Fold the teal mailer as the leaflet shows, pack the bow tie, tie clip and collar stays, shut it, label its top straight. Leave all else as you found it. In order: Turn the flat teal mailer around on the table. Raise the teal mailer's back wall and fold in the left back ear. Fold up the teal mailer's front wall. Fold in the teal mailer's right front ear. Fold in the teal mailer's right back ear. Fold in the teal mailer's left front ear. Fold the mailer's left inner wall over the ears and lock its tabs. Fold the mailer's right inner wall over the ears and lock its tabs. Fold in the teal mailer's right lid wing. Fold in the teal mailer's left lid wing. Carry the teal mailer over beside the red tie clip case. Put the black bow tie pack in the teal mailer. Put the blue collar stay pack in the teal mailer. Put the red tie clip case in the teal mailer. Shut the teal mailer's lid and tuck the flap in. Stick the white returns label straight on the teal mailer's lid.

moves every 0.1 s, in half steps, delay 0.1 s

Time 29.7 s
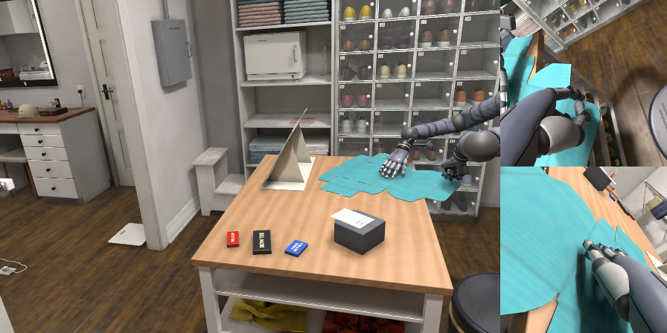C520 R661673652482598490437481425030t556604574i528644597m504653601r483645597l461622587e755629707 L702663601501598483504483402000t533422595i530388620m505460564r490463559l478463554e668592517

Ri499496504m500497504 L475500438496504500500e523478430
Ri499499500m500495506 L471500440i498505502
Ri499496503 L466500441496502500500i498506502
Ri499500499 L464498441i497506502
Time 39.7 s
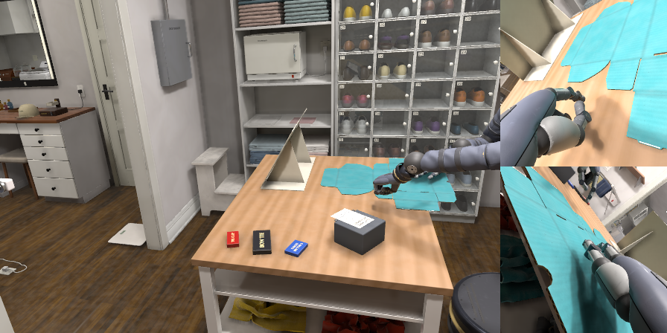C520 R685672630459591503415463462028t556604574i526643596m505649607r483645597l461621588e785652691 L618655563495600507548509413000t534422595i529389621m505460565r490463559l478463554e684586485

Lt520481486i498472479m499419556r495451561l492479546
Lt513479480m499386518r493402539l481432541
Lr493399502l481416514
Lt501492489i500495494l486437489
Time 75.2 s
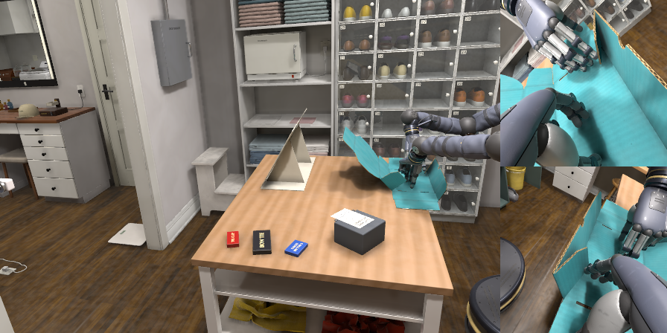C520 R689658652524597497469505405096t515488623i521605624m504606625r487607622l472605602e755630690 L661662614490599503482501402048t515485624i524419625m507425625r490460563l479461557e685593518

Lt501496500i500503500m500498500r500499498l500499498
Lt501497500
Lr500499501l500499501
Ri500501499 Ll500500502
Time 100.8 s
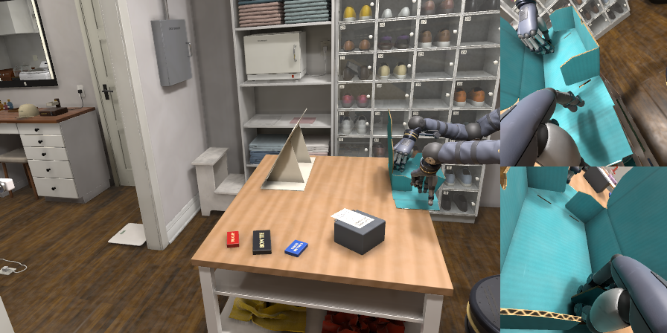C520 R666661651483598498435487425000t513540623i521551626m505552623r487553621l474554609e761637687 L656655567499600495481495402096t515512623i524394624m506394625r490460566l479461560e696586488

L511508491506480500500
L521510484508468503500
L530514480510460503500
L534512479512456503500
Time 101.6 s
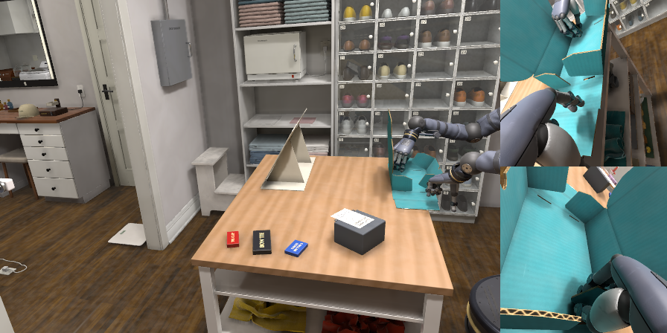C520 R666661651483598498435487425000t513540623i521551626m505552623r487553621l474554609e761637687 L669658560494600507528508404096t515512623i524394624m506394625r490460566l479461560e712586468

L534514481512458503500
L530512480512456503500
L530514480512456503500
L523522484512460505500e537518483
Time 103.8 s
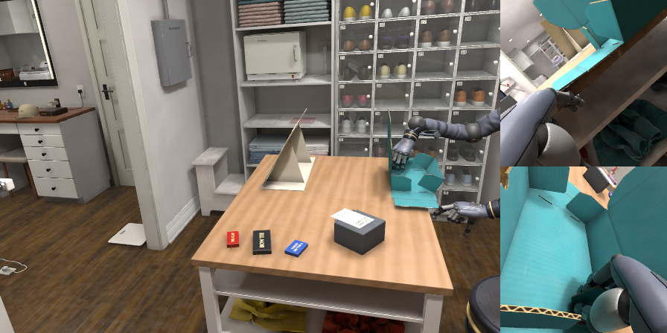C520 R666662651483598498435487425000t513540623i520552626m505552623r487553621l474554609e761637687 L675680555459588524576547455096t515512623i524394624m506394625r490460566l479461560e724607464

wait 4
Lm501499500
hold
hold
hold
Lm500499500
hold
L492494503
L490484501
L486468499500502498500
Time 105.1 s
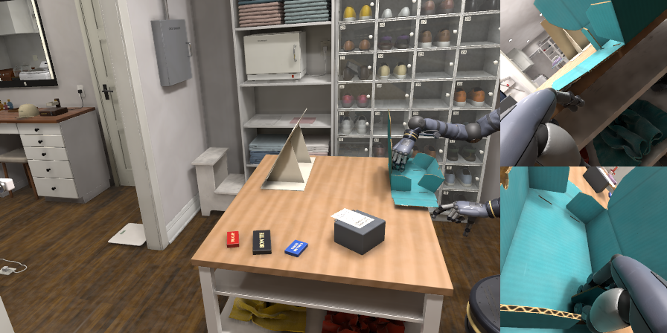C520 R666662651483598498435487425000t513540623i520552626m505552623r487553621l474554609e761637687 L675678555459588524575547455096t515512623i524394624m507393625r490460566l479461560e724607464

L482452497
L482444501500502496500
L485444507502504496500
L491444515506504496500m499499500
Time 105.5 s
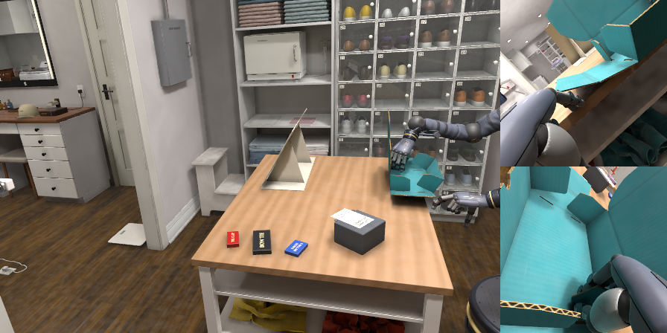C520 R665662651483598498435487425000t513540623i520552626m505552623r487553621l474554609e761637687 L673668554461588526575547454096t515512623i524394624m507394626r490460566l479461560e726601461

L496444522506506494500
L496446530506506494500
L497452536506504494500
L495458540504502496500i500499500m500501500
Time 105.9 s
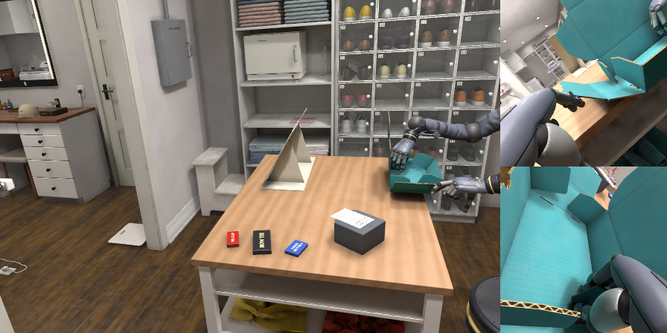C520 R665662651483598498435487425000t513540623i520552626m505552623r487553621l474554609e761637687 L674655558464588532575547454096t515512623i524396625m506393626r490460566l479461560e728596459

L493462546502502496500
L492466552i500498500e464508523
L492470556i500498499e458514531
L491476560498496500500i500498499e449520538
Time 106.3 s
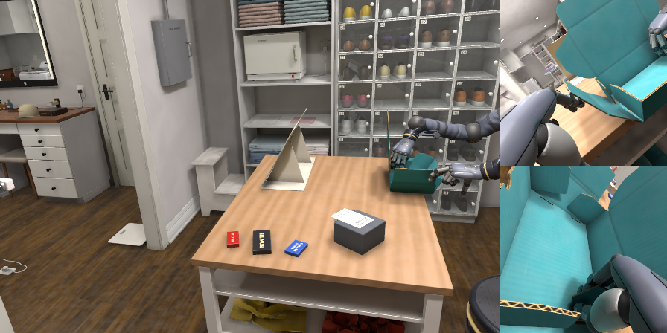C520 R665662651483598498435487425000t513540623i520552626m505552624r487553621l473553609e761637687 L674646568466588534575547454096t515512623i523395625m506394626r490460566l479461560e723597462

L489482561500494500500
L487490563500492500500i501494498
L487498563498490498500
L491504562498488498500i502493498
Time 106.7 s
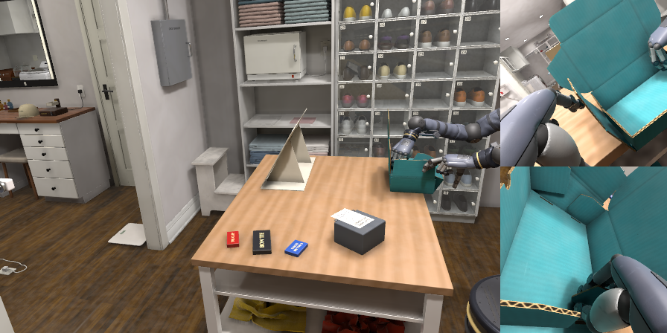C520 R665662651483598498435487425000t513540623i520552626m505552624r487553621l473553609e761637687 L673642580464588532577547458096t515512623i523396625m506394626r490460566l479461560e711602472

L496508558500488500500i502495498
L500510554500488500500e461532567
L502512548500488500500i501497499
L503514542498490500500
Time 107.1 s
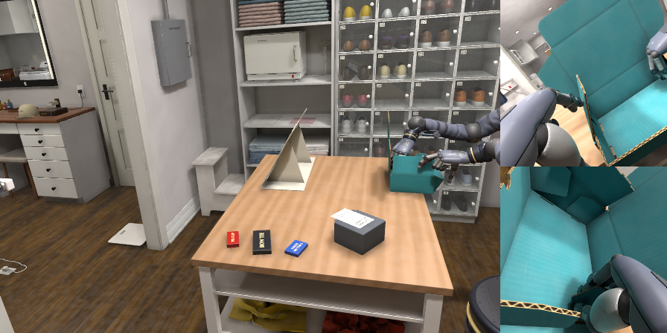C520 R665662651483598498435487425000t513540623i520552626m505552624r487553621l473553609e761637687 L674642591461588529581547465096t515512623i523394624m506394626r490460566l479461560e702610487

L501514536498492500500
L498510524i504496498
L495508514
Li505497499
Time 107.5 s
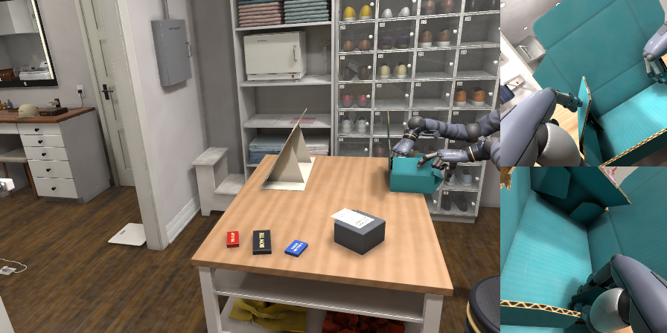C520 R665662651483598498435487425000t513540623i520552626m505552624r487553621l473553609e761637687 L675644596459588526583547470096t515512623i522393624m506394626r490460566l479461560e698615496

Li505498500
Li505499500
hold
hold
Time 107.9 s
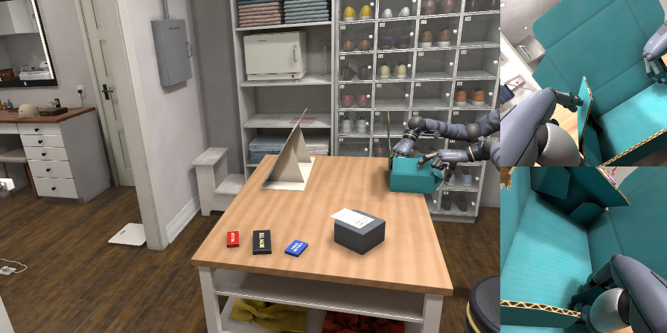C520 R665662651483598498435487425000t513540623i520552626m505552624r487553621l473553609e761637687 L675644596459588526583547470096t515512623i524393624m506394626r490460566l479461560e698615497

Li504500500
hold
hold
Li503500500
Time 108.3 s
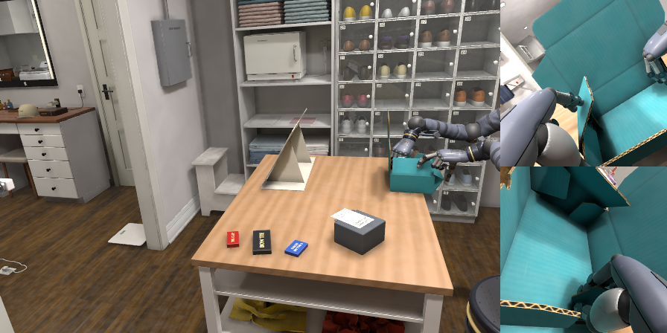C520 R665662651483598498435487425000t513540623i520552626m505552624r487553621l473553609e761637687 L675644596459588526583547470096t515512623i524393624m506394626r490460566l479461560e698615497

hold
Li503501500
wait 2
Li502502500
Li502504501
Li502506502
Li501508503
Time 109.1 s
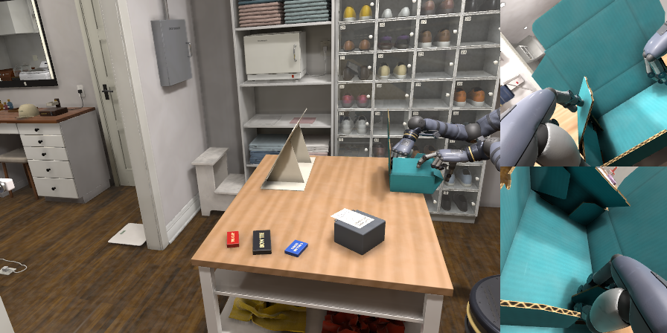C520 R665662651483598497435487425000t513540623i520552626m505552624r487553621l473553609e761637687 L675644596459588526583547470096t515512623i524394624m506394626r490460566l479461560e698615497

Li501510503
Li501508502
hold
Li501507502
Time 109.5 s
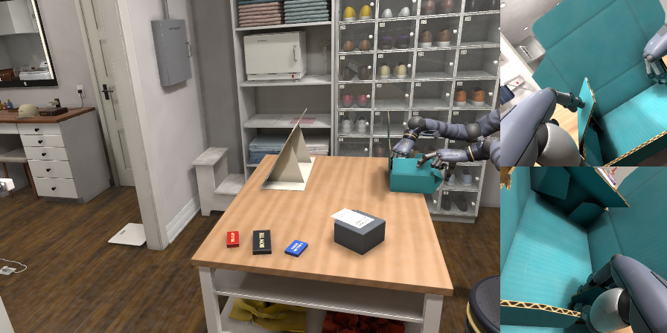C520 R665662651483598497435487425000t513540623i520552626m505552624r487553621l473553609e761637687 L675644596459587526583548470096t515512623i524397625m506394626r490460566l479461560e698615497

Li501508502
Li501509502
hold
Li501509502
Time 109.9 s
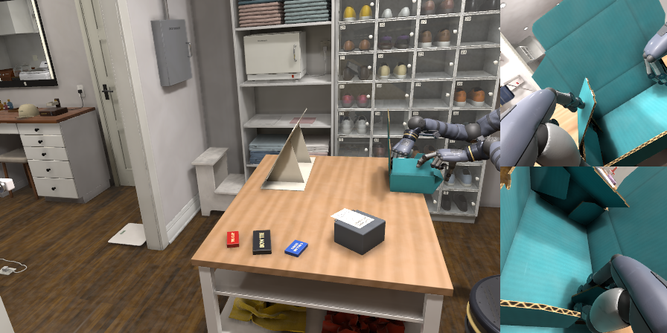C520 R665662651483598497435487425000t513540623i520552626m505552624r487553621l473553609e761637687 L675644596459587526583548470096t515512623i524399625m506394626r490460566l479461560e698615497

Li501510502
hold
Li500510502
Li500510502
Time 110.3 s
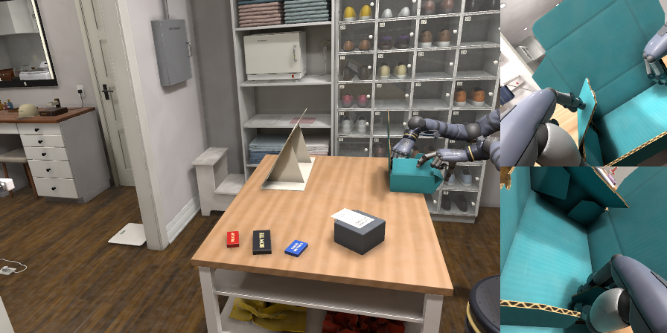C520 R665662651483598497435487425000t513540623i520552626m505552624r487553621l473553609e761637687 L675643597459587526582548470096t515512623i524400626m506394626r490460566l479461560e698615497

hold
Li500510502
hold
L496510504498500498500i500509502
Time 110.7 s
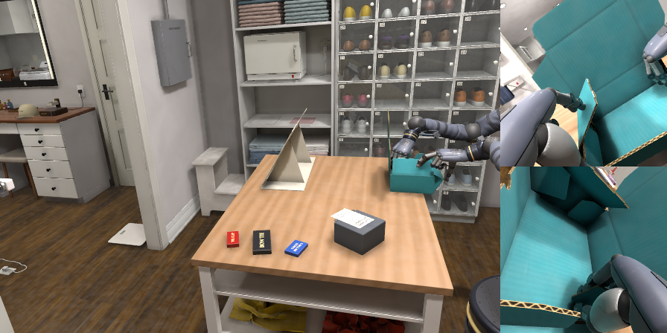C520 R665662651483598497435487425000t513540623i520552626m505552624r487553621l473553609e761637687 L675643597459587526582548470096t515512623i524401626m506394626r490460566l479461560e698615497

Li500508502
hold
Li500506501
hold
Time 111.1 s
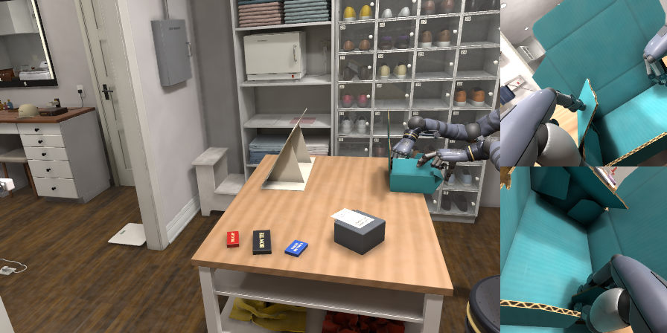C520 R665662651483598497435487425000t513540623i520552626m505552624r487553621l473553609e761637687 L675643597459587526583548470096t515512623i523402627m506394626r490460566l479461560e698615497

Li500505501
Li500504501
hold
hold
hold
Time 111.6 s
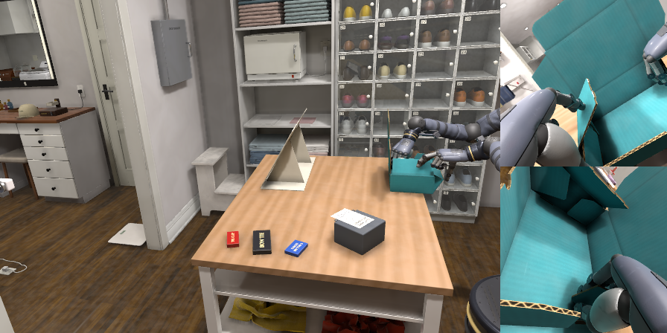C520 R665662651483598497435487425000t513540623i520552626m505552624r487553621l473553609e761637687 L675644597459587526583548470096t515512623i523400626m506394626r490460566l479461560e698615497

Li501504501
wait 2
Li501503500
hold
Li501503500
Li501506502
L494506504i501507502
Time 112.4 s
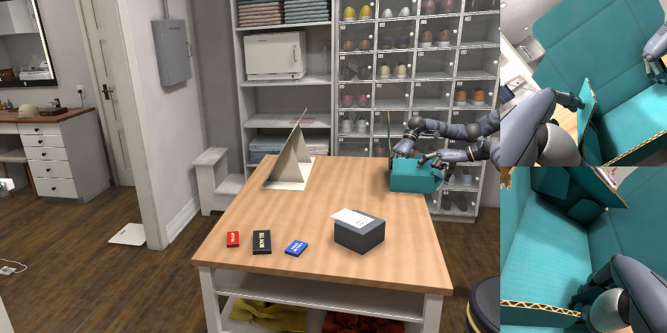C520 R665662651483598497435487425000t513540623i520552626m505552624r487553621l473553609e761637687 L675644597459587526583548470096t515512623i523399625m506394626r490460566l479461560e698615497

Li500508502
Li500506501
L488506505
L479506506
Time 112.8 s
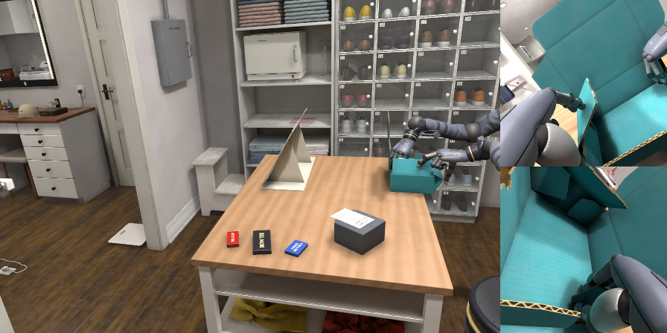C520 R665662651483598497435487425000t513540623i520552626m505552624r487553621l473553609e761637687 L675644597459587526583548470096t515512623i523400626m506394626r490460566l479461560e698615497

L471506510498498498500
L465508511498496498500
L461508513498496498500
L459506513500496498500e491490509
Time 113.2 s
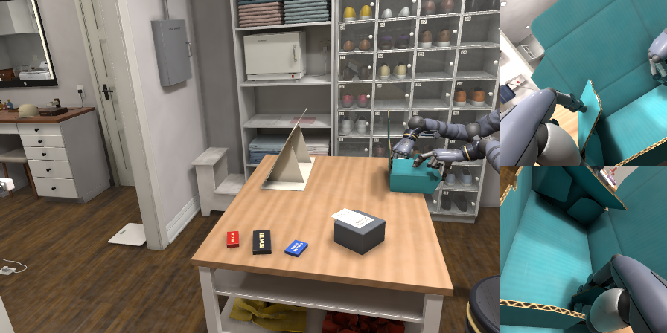C520 R665662651482598497435486425000t513540623i520552626m505552624r487553621l473553609e761637687 L671644598459588525583547471096t515513623i523406627m506394626r490460566l479461560e697615498

L463506513498502496500i500499500
L469508514496508494500t500498501i500498500
L475512512497518492500
L481514513495528490500t500495502i501497500
